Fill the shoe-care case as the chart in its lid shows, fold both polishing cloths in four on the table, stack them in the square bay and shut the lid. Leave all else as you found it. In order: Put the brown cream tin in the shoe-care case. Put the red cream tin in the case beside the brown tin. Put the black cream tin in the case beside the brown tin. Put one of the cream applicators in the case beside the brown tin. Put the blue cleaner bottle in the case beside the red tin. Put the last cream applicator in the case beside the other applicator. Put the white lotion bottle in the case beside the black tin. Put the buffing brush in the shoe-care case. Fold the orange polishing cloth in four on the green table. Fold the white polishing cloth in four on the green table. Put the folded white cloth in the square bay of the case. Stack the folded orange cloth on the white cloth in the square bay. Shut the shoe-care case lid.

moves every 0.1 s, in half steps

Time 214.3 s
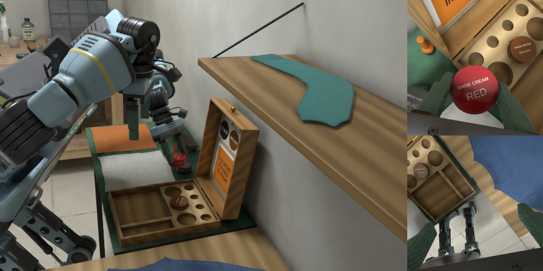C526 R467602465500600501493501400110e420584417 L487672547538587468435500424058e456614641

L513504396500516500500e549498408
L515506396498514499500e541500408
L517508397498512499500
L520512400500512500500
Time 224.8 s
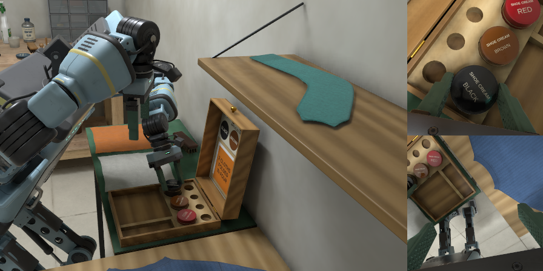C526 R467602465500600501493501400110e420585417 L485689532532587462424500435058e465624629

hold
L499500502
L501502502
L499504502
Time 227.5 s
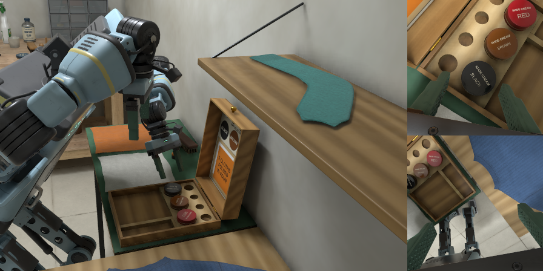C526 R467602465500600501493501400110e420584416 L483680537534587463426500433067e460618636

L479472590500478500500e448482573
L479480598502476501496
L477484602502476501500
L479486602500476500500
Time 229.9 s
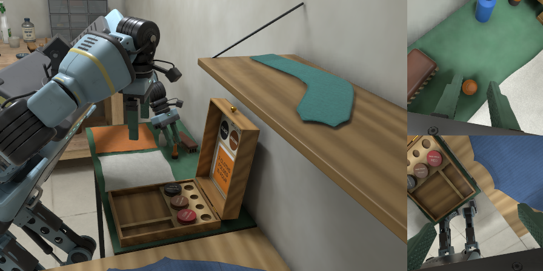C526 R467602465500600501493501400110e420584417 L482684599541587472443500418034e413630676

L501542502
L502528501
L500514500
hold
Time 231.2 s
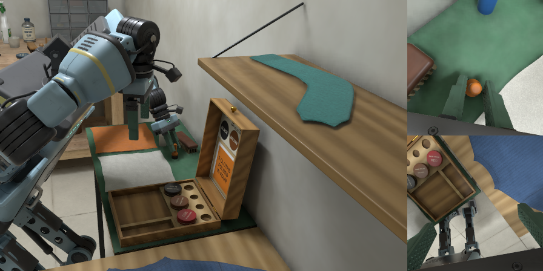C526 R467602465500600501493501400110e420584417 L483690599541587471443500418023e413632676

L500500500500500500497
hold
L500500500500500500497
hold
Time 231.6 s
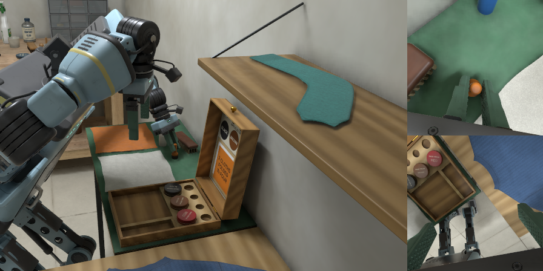C526 R467602465500600501493501400110e420584417 L483690599541587471443500418017e413632676

L500500500500500500497
hold
L500500500500500500497
hold
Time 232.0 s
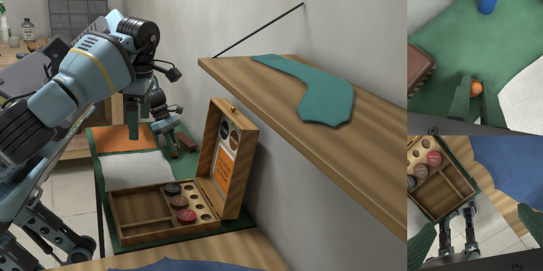C526 R467602465500600501493501400110e420584417 L483690599541587471443500418013e413632676

L500500500500500500497
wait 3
L500484500
L499466496
L499446489
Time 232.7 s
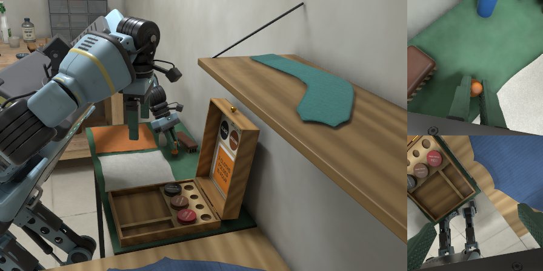C526 R467602466500600501493501400110e420584417 L482686599541587471443500418013e413631676

Re500500500 L502436480500498500500e516476494
L504448455e542468483
L507464431500496500500e569466470
L512480414500494500500e587468458
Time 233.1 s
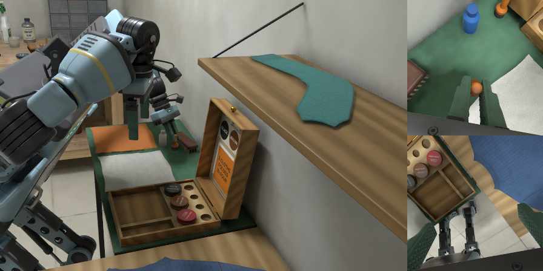C526 R467602466500600501493501400110e420584417 L483675590541587472444500417013e422625672

L512488406500494500500e595464442
L511490403500494500500e594464433
L513490404e588468423
L514492400498496499500e584474416
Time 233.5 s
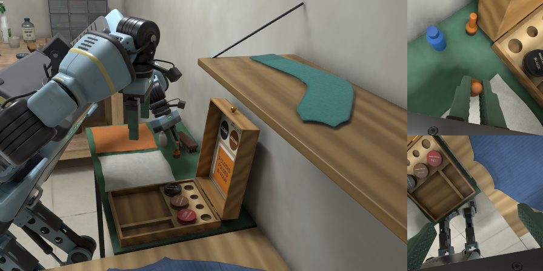C526 R467602466500600501493501400110e420584417 L486672569542587474448500415013e443617657

L517494403498494499500e575476411
L524496407500494500500
L532500409500494500500
L538504411500494500500
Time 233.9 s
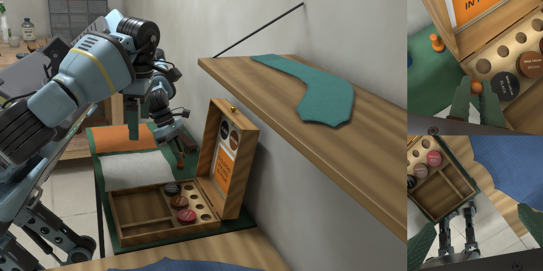C526 R467602465500600501493501400110e420584417 L491672548543587476452500412013e458613637

L540504411
L542504412499496498500e536500410
L541504414499494498500e528496408
L540508416500494500500
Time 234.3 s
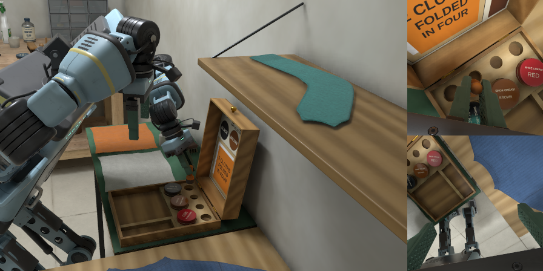C526 R467602466500600501493501400110e420584417 L500673528545587478456500410013e467613616

L539516422500496500500
L533530441
L523542463499498498500
L513540483
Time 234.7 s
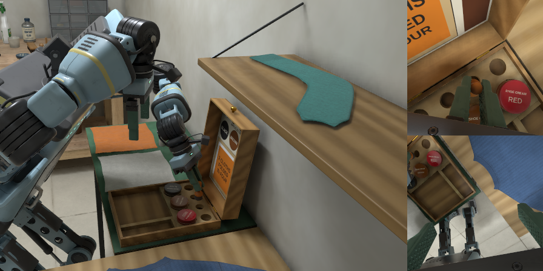C526 R467602465500600501493501400110e420584417 L507679514545587479458500409013e470618602

L508532494
L504518499500500500500
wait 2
L500500500
L500502500
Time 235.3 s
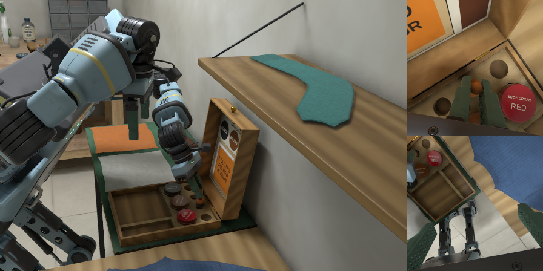C526 R467602465500600501493501400110e420584417 L508684513545587479458500409013e471621600

L500504500
L500504500
L500504500
L500506500
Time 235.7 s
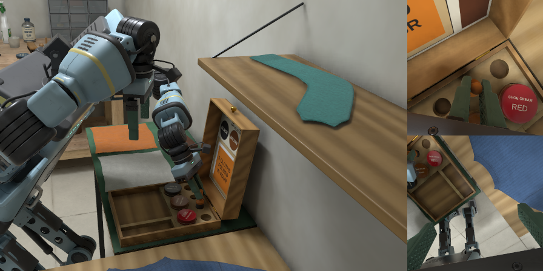C526 R467602465500600501493501400110e420584417 L508685513545587479458500409013e471622600

L500510500
L500512500
L500512500
L500512500
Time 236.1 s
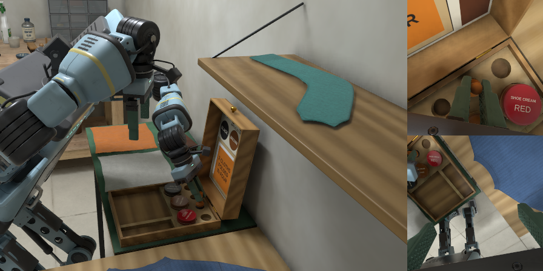C526 R467602465500600501493501400110e420584417 L508687513545587479458500409013e471623600

hold
L500502500
hold
hold
L500500500500500500519
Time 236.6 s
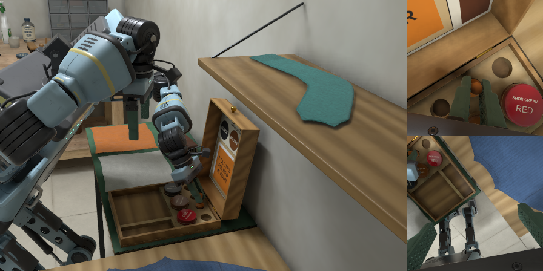C526 R467602465500600501493501400110e420584417 L508688513545587479458500409013e471624600

hold
hold
hold
hold
hold
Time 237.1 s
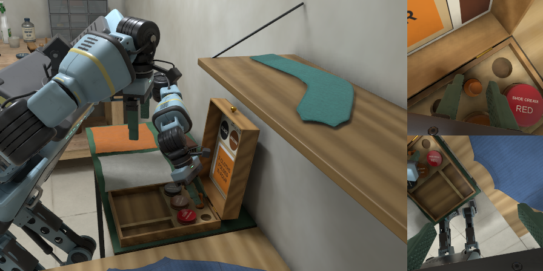C526 R467602465500600501493501400110e420584417 L508688513545587479458500409032e471624600

L495486503e498482499
L490468506e498472508
L484452512500498500500
L477446523500498500503
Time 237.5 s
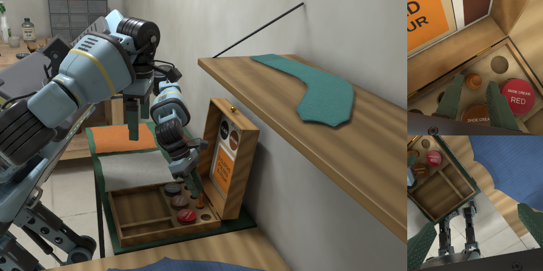C526 R467602465500600501493501400110e420585417 L505680515546586479459500409032e470619602

L472454542501496498500
L466470561501492498503
L464482575498490499500
L464488583499490498503e479482575
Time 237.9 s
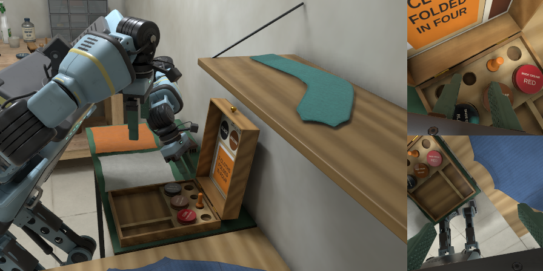C526 R467602465500600501493501400110e420584417 L498674530548586481464500407040e467614614

L465494586499488498500
L469496587501486498503
L481498590501482498500
L489498590499478498504e466496567
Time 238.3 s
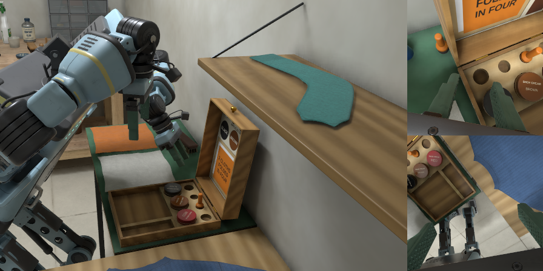C526 R467602465500600501493501400110e420584417 L492673549552584487476500403047e461613631

L496500595499476496500
L501500594501474496500
L508504590501474498500
L517504580501476496503e467512549
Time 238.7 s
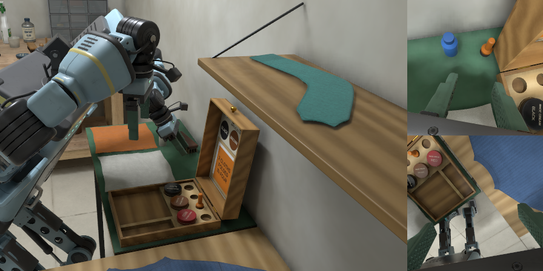C526 R467602466500600501493501400110e420584417 L493673569556583497495500400050e453614645

L536510562501480498500e480510528
L558514544501484498500e492506512
L571516528500488500500
L571516520500490500500
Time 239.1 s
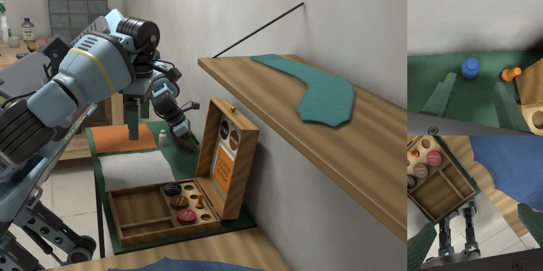C526 R467602465500600501493501400110e420584417 L506676578557582504506500400050e451616649

L556512514500492500500
L535508508
L518502503501498498500
hold
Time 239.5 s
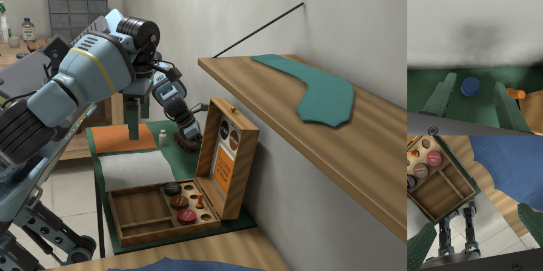C526 R467602466500600501493501400110e420584417 L513678580557582505509500400050e453618647

hold
hold
hold
L500510500
L502520501
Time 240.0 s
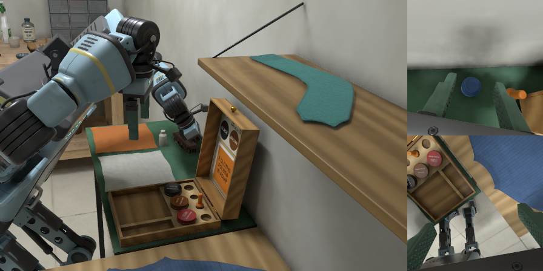C526 R467602465500600501493501400110e420584417 L513678580557582506509500400050e453618647

L504530499
L504536499
L504542501500502500500e505514495
L503540503
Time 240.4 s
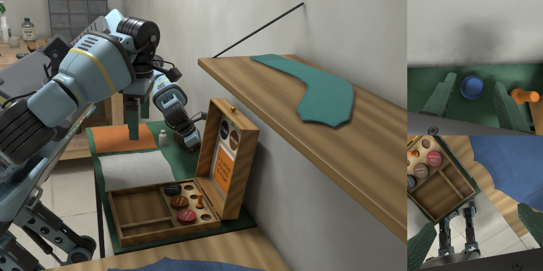C526 R467602465500600501493501400110e420584417 L514687580557582505509500400050e454622647

L504530501
L502520501
L500510500
hold
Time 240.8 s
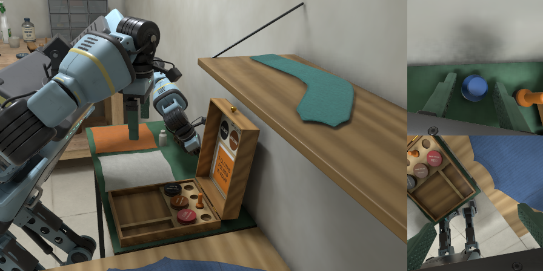C526 R467602465500600501493501400110e420584417 L514691580557582505509500400050e455624646

L500500500
hold
L500500500500500500496
hold
L500500500500500500496
hold
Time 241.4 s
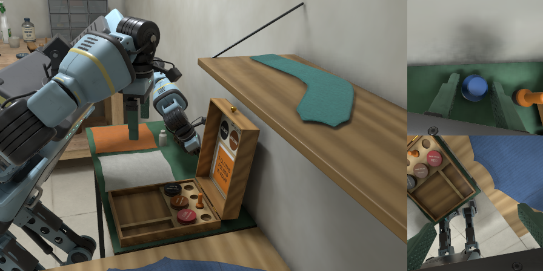C526 R467602465500600501493501400110e420584417 L514691580557582505509500400042e455624646

L500500500500500500496
hold
L500500500500500500496
hold
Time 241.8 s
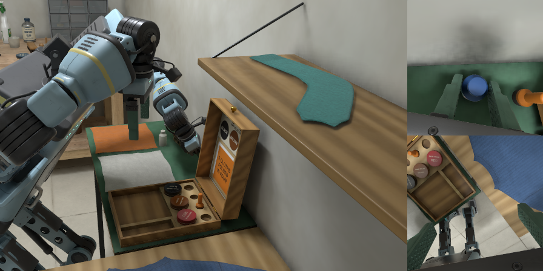C526 R467602465500600501493501400110e420584417 L514691580557582505509500400034e455624646

L500500500500500500496
hold
L500500500500500500496
hold
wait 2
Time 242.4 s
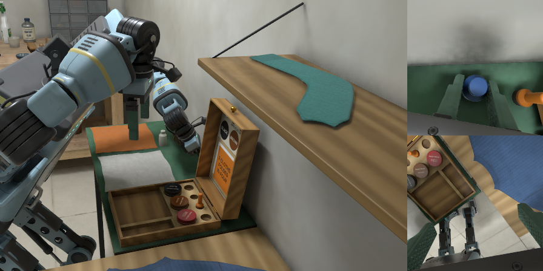C526 R467602465500600501493501400110e420584417 L514691580557582505508500400030e455624646

L498484499500500500506
L492468498
L483450495500502500500
L469442491500504500500e487468509
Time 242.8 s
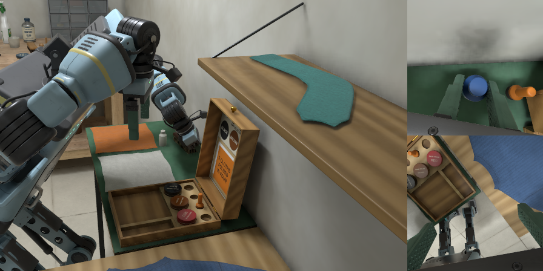C526 R467602465500600501493501400110e420584417 L511683579557582504507500400030e453622647

L449448481500506500500e487466509
L433456473500508500500
L424464466500510500500
L426468460499512502500
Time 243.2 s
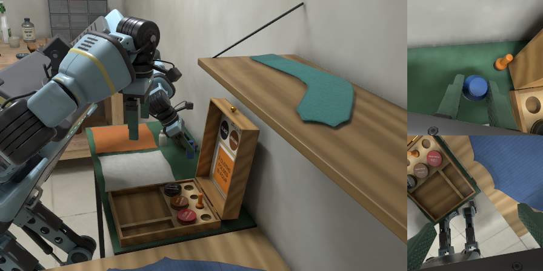C526 R467602465500600501493501400110e420584417 L496674573558582500501500400030e451616648

L440474448499516502500e511474476
L456482434500518500500e522472458
L477488419500520500500
L493492409500522500500
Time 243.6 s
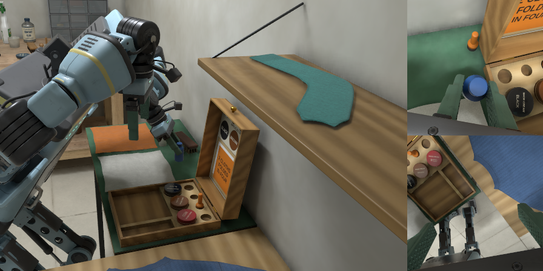C526 R467602465500600501493501400110e420584417 L489670560557582494489500401030e456611640

L502496405500522500500
L506496404500520500500e534492422
L518496407500516500500e529492425
L530498409498514499500e526500430
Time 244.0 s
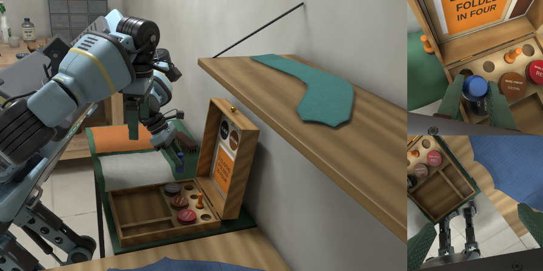C526 R467602465500600501493501400110e420584417 L491669537555582485473500404030e464609623

L537500413498512499500e522506429
L540498416500512500500e518506428
L543498414500510500500e516508430
L543500414498510499500e512510429
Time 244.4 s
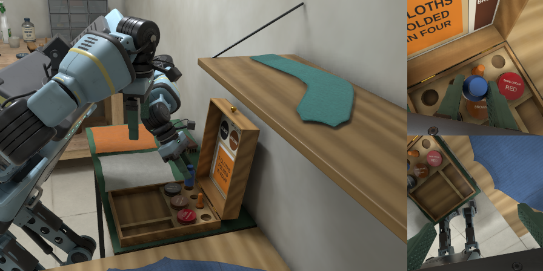C526 R467602466500600501493501400110e420584417 L500669517553582480465500406030e468611607

L543502414499510498500
L543504421501510498500
L543516437500508500500
L539534457498506499500
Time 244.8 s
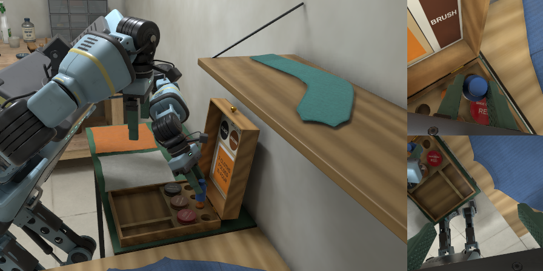C526 R467602465500600501493501400110e420584417 L508671503552582477459500409030e469615592

L531552478
L520562495
L512554503
L506538502
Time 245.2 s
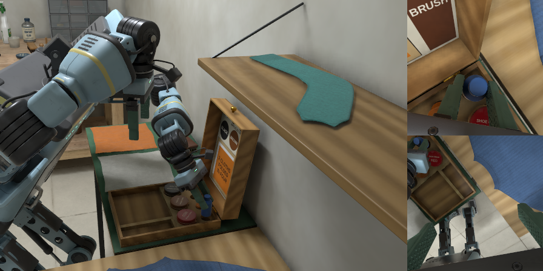C526 R467602466500600501493501400110e420584417 L513683500552582476458500409030e470623588

L502518501
L499506502
L499500502
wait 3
L501502498
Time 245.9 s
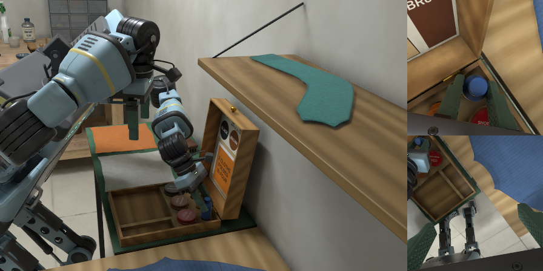C526 R467602465500600501493501400110e420584417 L513685500552582476458500409030e471624588

hold
L498504499
L500506500
L500508500e499494496
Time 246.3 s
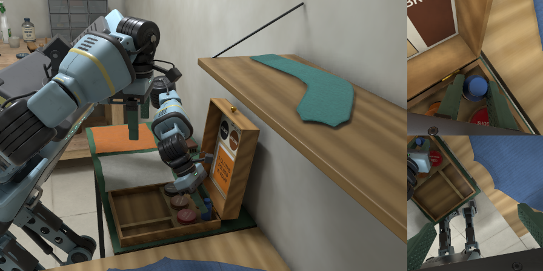C526 R467602465500600501493501400110e420584417 L513686500552582476458500409030e471625588

L500508500e499494496
L500508500e500502500
L500512500e501508498
L500514500e501508498
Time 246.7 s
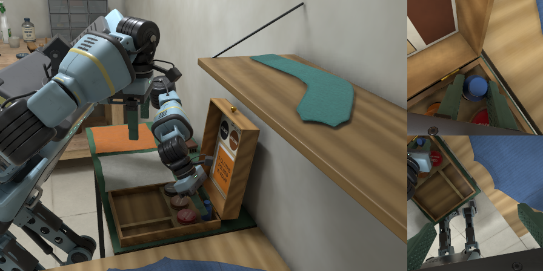C526 R467602466500600501493501400110e420584417 L513688500552582476458500409030e471625587

Le501504498
hold
hold
hold
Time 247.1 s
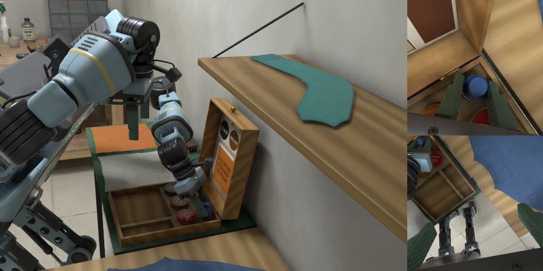C526 R467602465500600501493501400110e420584417 L513689500552582476458500409030e471625587

L500500500500500500513
hold
hold
hold
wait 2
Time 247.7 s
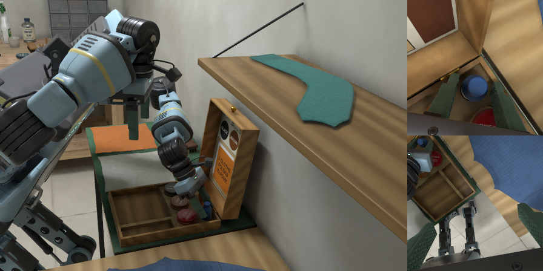C526 R467602465500600501493501400110e420584417 L513689500552582476458500409043e471625587

L498484501
L493466502
L488448507
L482440514500502500497
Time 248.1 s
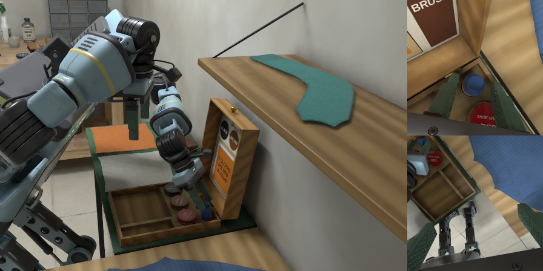C526 R467602465500600501493501400110e420584417 L511682500552582476458500409043e470622589

L471446529500506500500
L462458547501510498497
L454470560501512498500
L452480567500512500497
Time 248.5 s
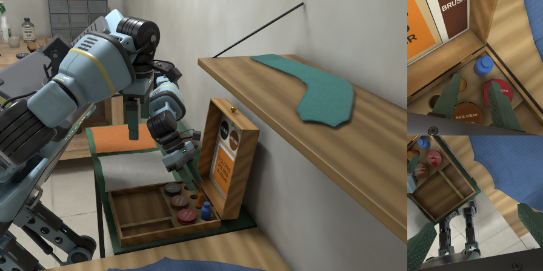C526 R467602466500600501493501400110e420584417 L502672512551581472451500413034e469615601

L456488575498514499500e485486591
L463494581499518498497e478490600
L470500583499520498500e471498602
L474506586499520498497
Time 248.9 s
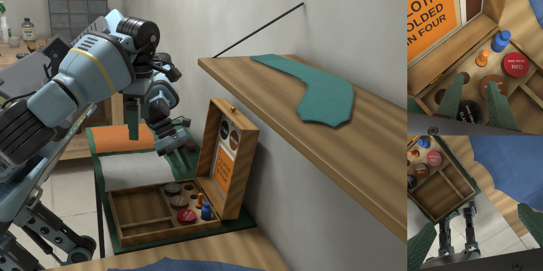C526 R467602465500600501493501400110e420584417 L494671530548580464440500420028e465613623

L477506587499520498500
L480506586499520498500
L479508588499518498500e438514603
L479506588499520498496
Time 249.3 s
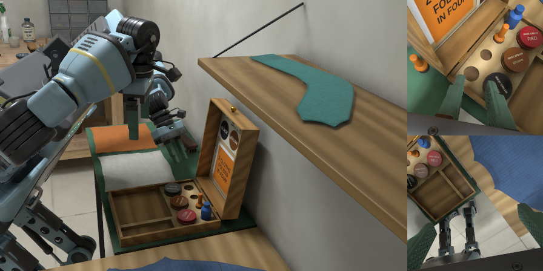C526 R467602466500600501493501400110e420584417 L489672549544578455429501430024e453617646

L487506584496520499500
L499510579498520499500
L523514567501518498500
L548518551501518498500e473512523
